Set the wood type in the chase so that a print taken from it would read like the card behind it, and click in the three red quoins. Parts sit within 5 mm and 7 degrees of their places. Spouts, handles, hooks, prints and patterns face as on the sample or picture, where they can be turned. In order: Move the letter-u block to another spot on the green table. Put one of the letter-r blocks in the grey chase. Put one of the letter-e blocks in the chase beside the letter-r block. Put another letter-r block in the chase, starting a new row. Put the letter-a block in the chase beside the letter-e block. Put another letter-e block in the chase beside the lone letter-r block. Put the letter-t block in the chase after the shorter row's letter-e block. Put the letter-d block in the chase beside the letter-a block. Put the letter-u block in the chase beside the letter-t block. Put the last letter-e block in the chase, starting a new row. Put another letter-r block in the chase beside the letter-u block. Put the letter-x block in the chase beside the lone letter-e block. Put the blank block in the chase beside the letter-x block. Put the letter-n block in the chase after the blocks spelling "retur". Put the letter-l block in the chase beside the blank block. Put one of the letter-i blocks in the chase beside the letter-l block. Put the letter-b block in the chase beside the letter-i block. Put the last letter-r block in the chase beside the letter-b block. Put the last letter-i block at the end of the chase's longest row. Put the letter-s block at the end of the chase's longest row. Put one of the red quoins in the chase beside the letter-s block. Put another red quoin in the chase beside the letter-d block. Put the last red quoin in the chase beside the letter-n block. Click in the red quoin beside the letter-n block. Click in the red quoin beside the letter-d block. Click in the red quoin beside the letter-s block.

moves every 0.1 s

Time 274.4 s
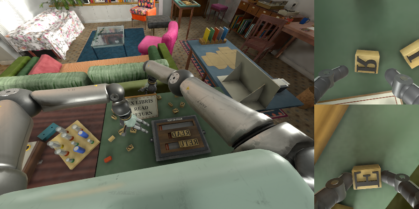C554 R485666387484598488428497569034t500474645i523602629m500525647r477603629e524571325 L462659319502600500401502514047t500533645i523397629m500469647r477398629e393569299 E491554

Ri500496504r500496503
Rt500504499i500494505m500494498r500495504
R502496497i500494505r500496503
R502486497i500496503m500495499r500494504e505489505
R503475497i500496503r500494504e510480508
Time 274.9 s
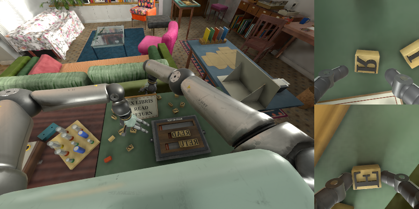C554 R485664387484598488428497569033t500474645i523596635m500524646r477596634e525568326 L462659319502600500401502514047t500533645i523397629m500469647r477398629e393569299 E491554

R504469497r500495504e514475509
R509471494500501500500
R524479490500504500500
R539487487501507501500
R553492485501510502500
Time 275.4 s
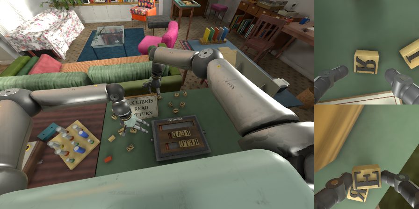C554 R495652385483598490432495574033t500474645i523593637m500525646r477592638e550555334 L462659319502600500401502514047t500533645i523397629m500469647r477398629e394569299 E491554

R560493483501511502500e582494499
R560494480501511502500e577496491
R557495476501511501500e570498485
R551497471501511501500e564501480
R547498466501512501500e560501473
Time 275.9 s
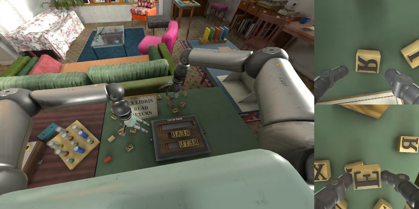C554 R526649374478598498450491586033t500474645i523593637m500525646r477591638e593553327 L462659319502600500401502514047t500533645i523397629m500469647r477398629e393569299 E491554

R544500461501512501500e556502470
R542501458502511501500e553503465
R537503453502511501500e548505463
R532504447501512501500e543504460
R528504444501511501500
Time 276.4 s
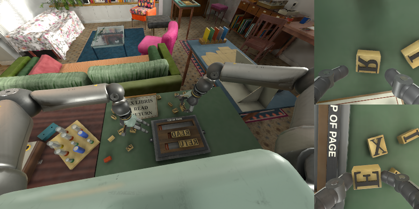C554 R548651350477597507472487595033t500474645i523593637m500525646r477591638e622555306 L462659319502600500401502514047t500533645i523397629m500469647r477398629e392569300 E491554

R525505445501511500500
R520505456501509500500
R515504469501506500500
R508503483500503500500
hold
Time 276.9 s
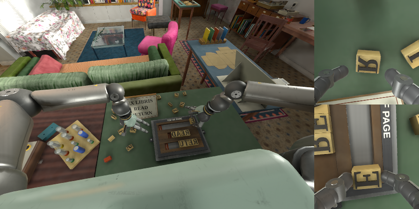C554 R558653330478597512486484598033t500474645i523593637m500525646r477591638e635557288 L462659320502600500401502514047t500533645i523397629m500469647r477398629e392569300 E491554

R500500498
hold
hold
R499499499
hold
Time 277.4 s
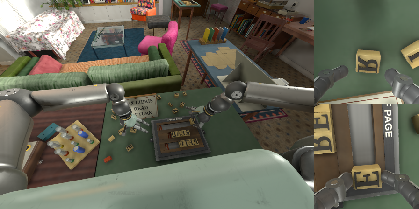C554 R559654330478597512486485598033t500474645i523593637m500525646r477591638e635557288 L462659320502600500401502514047t500533645i523397629m500469647r477398629e393569300 E491554

R498504500 L499502499e501498501
R497508500501501500500 L499506499500499499500t500499500m500502500e501497501
R498509499 L500512499t500495500m500505500e502497502
R499507498 L499516499t500492500m500505500e504497503
R500504498 L499513499t500495500m500506500e503496503
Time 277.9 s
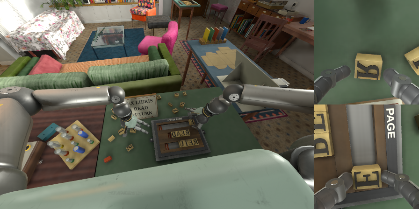C554 R558658330478597513487484598033t500474645i523593637m500525646r477591638e635558289 L462664320503600500401503513040t500530645i523397629m500472647r477398629e393568301 E491554

R500502498 L499508499t500495500m500506500e503495503
R500501497499500500500 Lt500498500m500502499e502497502
R500501498498500500500t500503500i500499501m500496499 Lt500497499i500502502m500505498r500502502
R501503500495500499500t500501500i500499500m500498500 Li500504504r500504503
R501504502493500499500t500499500i500500499m500499500 Li500505504m500505499r500505504
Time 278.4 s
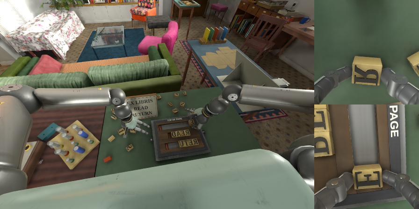C554 R559659330478597509487488598034t500475645i523592637m500526647r477591638e634559290 L462666320503600500401503514034t500526644i523399630m500475646r477399630e394566301 E491554

R501502502493500499500t500498500i500501499m500499500 Li500506505r500505504
R501501501495500499500t500498500m500500499 L499497499i500505504r500504503
Rt500498500m500501500 L500487499t500497500i500506504r500504503e500488502
Rt500496500m500503500 L500476499r500504503e501475504
R500500499500500500500t500494500m500503500 L502470498e500475503
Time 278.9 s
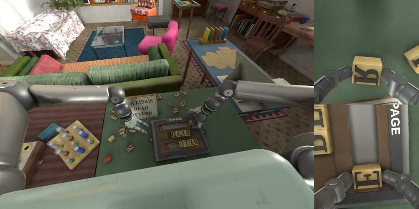C554 R559660330479598501487496599037t500473645i523593636m500527647r477591638e632559294 L462661320503600500401503513033t500526645i523408637m500475646r477406635e394561302 E491554

Rt500494500 L505470497500502500500i500501501r500503503e503473504
Rt500494500 L513479494499508499500e511474507
R499499499 L522488490499513499500
R499495499 L530494487499517499500r500501500
R499491499 L536495486499520498500r500499499
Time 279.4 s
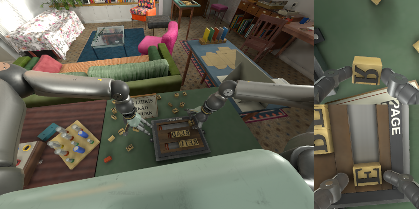C554 R559660330479598501487496599045t500467644i523593636m500530647r477591638e632558294 L469652317504600499404504528033t500526645i523409638m500475646r477408638e401551307 E491554

R499488500500498500500t500501501i500503498r500505497 L537495485499521498500
R497487501500494499500t500500501i500506495m500502500r500508494 L538495484499522497500r500501500
R493491507501485498500i500507495r500509493e488495518 L537496484499521497500
R488494513501475497500i500506495e480493529 L537498484499521498500
R484496517501467496500r500504496 L537499485499521498500
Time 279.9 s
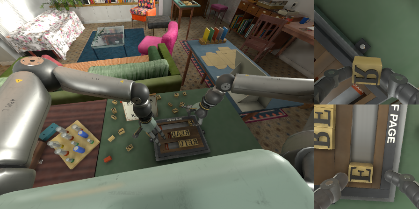C554 R556655334482598497465496594047t500467645i523600631m500531647r477600632e627556300 L492650308506600494426508566033t500526645i523409638m500475646r477410638e419552314 E491554

R483496518502462496500i500502498 L538499485499521498500
R482496518503460496500r500502498 L538500484499521498500e541498506
R482497518503460497500r500502498 L538502484498522499500
R482498518503460497500 L537503484498522499500
R483499518504461498500e469493523 L537504485499521498500
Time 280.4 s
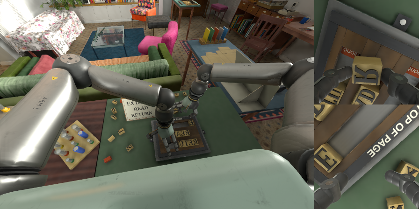C554 R548654343491599492414497551047t500466645i523602629m500531647r477599633e611553316 L511650300505599489455512589033t500526645i523409638m500475646r477410638e442552317 E491554

R482500519505460499500e471491520 L536505485499520498500
R482501518505461499500r500503498 L532505487499517499500
R482504517505461499500 L522503490499512500500
R483505517505462500500r500504496 L512501494500507500500
R486508514504470501500r500503497 L503501497500503499500
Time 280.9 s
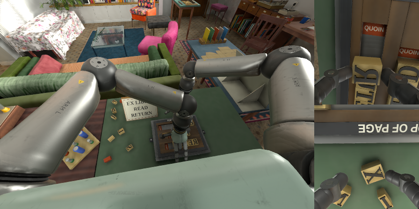C554 R538655355498600498404498472047t500466645i523602629m500531647r477600631e596550325 L528653293502599486485514598033t500526645i523409638m500475646r477410638e459553315 E491554

R490510510503478501500 L500500499
R494509504501487501500
R498505500
hold
R500499499501500500500
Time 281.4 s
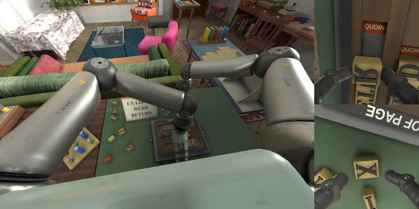C554 R535659357498600499413497452047t500466645i523602629m500531647r477602629e593552327 L528653293503599485486515598033t500526645i523409638m500475646r477410638e459553315 E491554

hold
hold
hold
hold
R498499499
R496499500 L498500499
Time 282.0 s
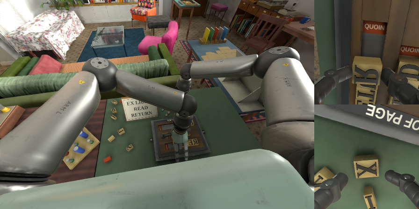C554 R535659358498600500413498451047t500466645i523602629m500531647r477602629e593552327 L528653293503599485486515598033t500526645i523409638m500475646r477410638e459553315 E491554

hold
hold
hold
R500502499e498499502 L500504499501500501500
R500505499t500502500m500498500 L501509499502500501500
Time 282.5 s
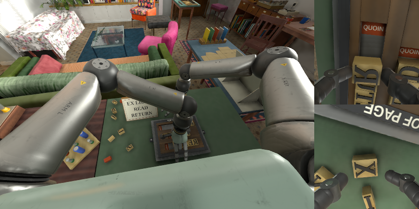C554 R534661358498600500413498451047t500467645i523602629m500531647r477602629e593552327 L528655294502599486486514598033t500526645i523409638m500475646r477410638e459554315 E491554

R500511499t500505500m500495500 L502510499
R500516498t500506500 L503508500
R500513498500499500500t500506500m500495500 L502504501
R500508499t500506500m500495500 L501501501
Rt500505500m500495500 L500500500501500500500
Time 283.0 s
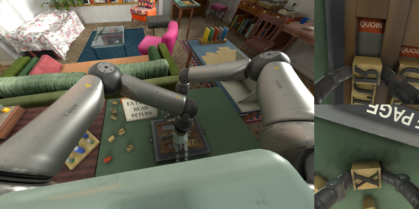C554 R535667358498600499413498451034t500473645i523602629m500525647r477602629e591555327 L529658294502599487486513598033t500526645i523409638m500475646r477410638e462556314 E491554

Rt500503499i500499501m500497499r500499501 L499501499503500501500m500503499
Rt500503499i500496504m500495499r500496504 L499503498505500501500t500499500m500501500
Rt500505499i500494505m500494499r500494505 L500504496507500501500t500501500m500501500
Rt500504499i500494505r500494505 L501503496507500501500m500499500
R499496499 L500502497506500501500t500502500
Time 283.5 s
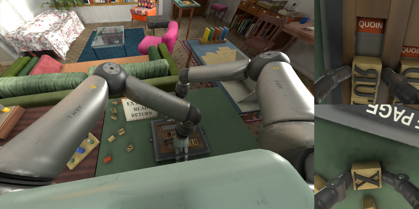C554 R535667358498600500413498451033t500474645i523597634m500525647r477597634e591555328 L530660294500600496486504599035t500527645i523409638m500474647r477410638e466556313 E491554

R499486499i500496503r500496503 Lt500502500m500499500
R499476499 Lt500504500m500497500
R500470498500501499500 Lt500505500
R500470497500504500500i500497502m500494498r500497502 Lt500505500
R502480494500510501500e506488496 Lt500505500
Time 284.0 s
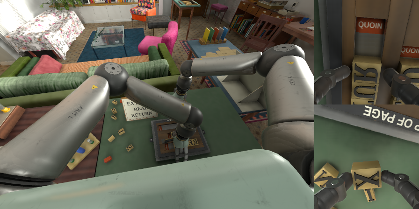C554 R535654357497600500411498455033t500474645i523593637m500525647r477593637e594549326 L530660293500600499486501599042t500531645i523409638m500471647r477410638e467556313 E491554

R504490491499516500500e509497496 L500499499
R505495488499521501500e512503494 L500495499
R506497486499525502500 L499491499t500501500i500497498r500497498
R507497485500527502500 L496488499500501500500t500499500i500493495r500493495
R506497484500527501500 L490488500500502499500t500501500i500491493m500498500r500491494
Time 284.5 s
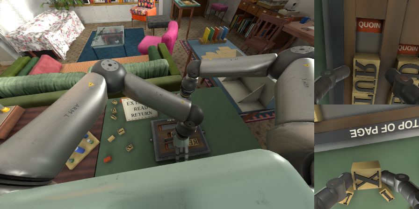C554 R538651351494600501400494498033t500474645i523592638m500525647r477592638e602549322 L529656294500600499487501599045t500533645i523404635m500471647r477405635e465553313 E491554

R506497484500527501500 L475491502500506498500t500501500i500493494r500492494
R505497485500527502500 L458494504500510497500i500495496m500498500r500494496
R505498485500527502500 L445495505500513497500e445487507
R505499484500527502500 L438495505500514497500e434484504
R506500484501527501500 L437495505499515496500i500500499r500499499e430488497
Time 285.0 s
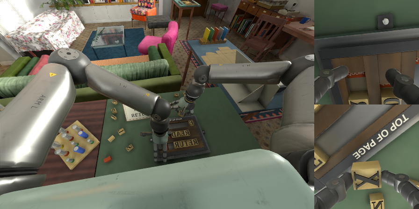C554 R542651343492600504410491543033t500474645i523592638m500525647r477592638e611552316 L506654296504600499505501600048t500534645i523398630m500469647r477398630e440548316 E491554

R507500485501527501500e511503492 L438496506499515496500e426489491
R507499485501527501500e510503492 L438497506499515496500i500499499
R506500484501527501500e509503493 L436498506499515497500i500498498
R506502484501527501500e508504494 L437500505498515497500
R506501485502527501500e507503495 L437500507498515497500i500496496
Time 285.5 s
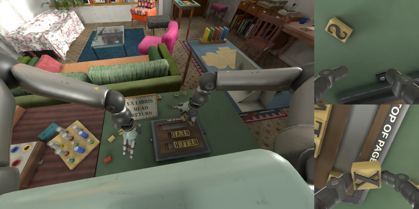C554 R546652335494599511448487585033t500474645i523592638m500525647r477592638e617554312 L468653301511599493537502593048t500534645i523401632m500469647r477397629e401542306 E491554

R506502485502527501500e504504496 L437503507498515497500i500496496
R506502485502526500500e502503498 L438504507499515496500i500497498e447507456
R505502488501521500500e499503500 L439506507499515497500e453510457
R503502491501516500500e499502501 L440509506498515498500i500497497e464516461
R502502495501509500500 L451511504498512498500e476515471
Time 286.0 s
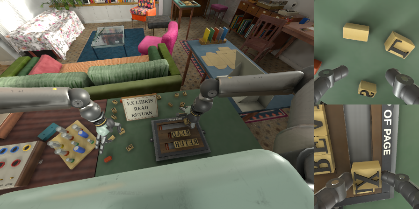C554 R549653330498599515483485597033t500474645i523592638m500525647r477592638e618555311 L438655305514598487559503581048t500534645i523399630m500469647r477397629e373545283 E491554

R501501497500503500500 L465512502498509499500
L482508502500505500500
L494504501
hold
L501500499
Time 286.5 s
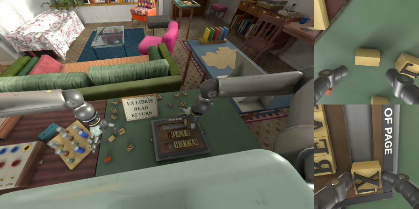C554 R549654329498599515486485598033t500474645i523592638m500525647r477592638e618556311 L428660306514598484565503576048t500534645i523397629m500469647r477397629e369548278 E491554

hold
hold
L500499499
hold
hold
R501500499 L501499499
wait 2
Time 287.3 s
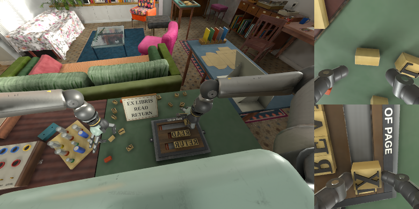C554 R549654329498599515486485598033t500474645i523592638m500525647r477592638e618556311 L428660306514598485565503576048t500534645i523397629m500469647r477397629e369548278 E491554

hold
R501504499 L500502499
R502508499 L500506499t500499500m500502500
R503509499501501500500 L499512499t500495500m500505500e501511502
R504507499 L499515499500499500500t500492500m500505500e500516501
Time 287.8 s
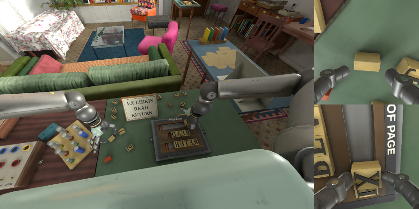C554 R550657329498599516486484598033t500474645i523592638m500525647r477592638e619557310 L428663306514598484565503576043t500532645i523397629m500471647r477397629e370550278 E491554

R503504498 L500513499t500490500m500505500e501513502
R502501497 L500508500t500495500m500505500e502506504
R501501497499500500500 Lt500495500m500505500e501504502
R500501499497500500500t500503499m500495499 L500500499t500499500i500501501m500505499r500502501
R500503501495500499500t500501500m500498500 Lt500498499i500505504r500506505
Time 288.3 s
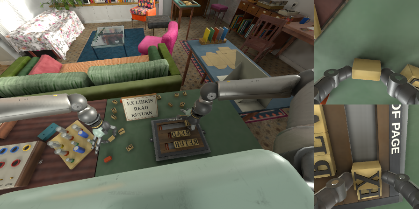C554 R551658329499599513487487598033t500474645i523592638m500525647r477592638e619558310 L428666306514598484565503576034t500526645i523398629m500475647r477399630e370554279 E491554

R501503502493500499500t500499500m500501500 Lt500496499i500506505m500506498
R501502502493500499500 L500499499i500506505
R500501501495500500500t500499500 L500496499i500505504r500505504
R500500500497500500500t500498500m500501500 L501486499i500506504r500506504
Rt500496500m500503500 L501476499
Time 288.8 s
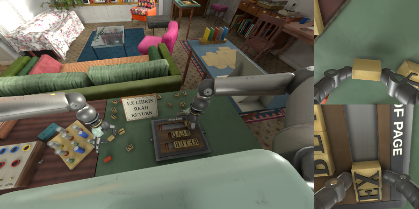C554 R552660329500600503486497599037t500472645i523592638m500527647r477592638e617558312 L428662306514598485565503576033t500526645i523407636m500475647r477407636e369553278 E491554

Rt500496500m500504500 L502470499
Rt500496500i500505496m500503500r500505496 L507470500499499500500
Ri500508494r500508494 L520480503499496501500
R500499500t500499500i500509493r500509493 L534489506499493501500
R500496500 L546494508499491501500e524498533
